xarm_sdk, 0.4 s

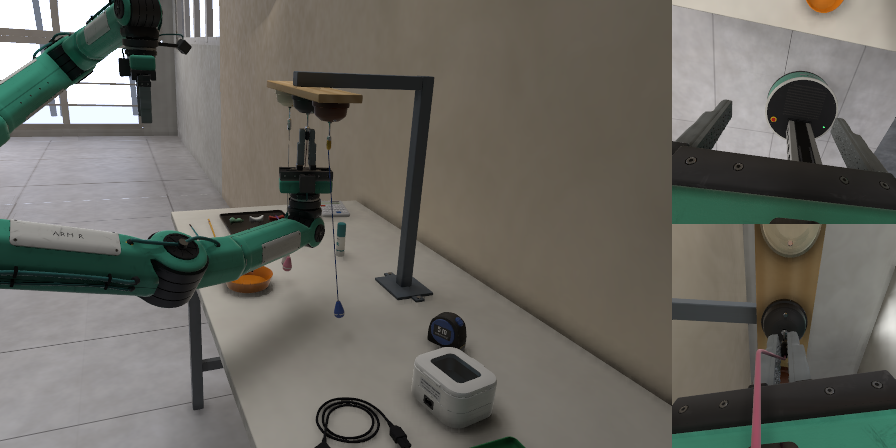R 751 34 383, -1 0 100, -97 24 -1, 9. L 447 225 400, 0 0 -100, 0 -100 0, 110. Camera 386 -972 548, 38 87 -32, 92 -39 5
right.set_servo_cartesian([751.3, 34.0, 383.0, -0.3, 0.2, 76.3])
right.set_gripper_position(69)
left.set_servo_cartesian([447.0, 225.5, 399.9, 179.8, 0.0, 0.1])
left.set_gripper_position(850)

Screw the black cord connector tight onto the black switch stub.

right.set_servo_cartesian([753.9, 31.0, 383.0, 0.1, 0.4, 125.7])
right.set_gripper_position(0)
left.set_servo_cartesian([447.9, 224.3, 399.7, 179.9, 0.0, 0.1])
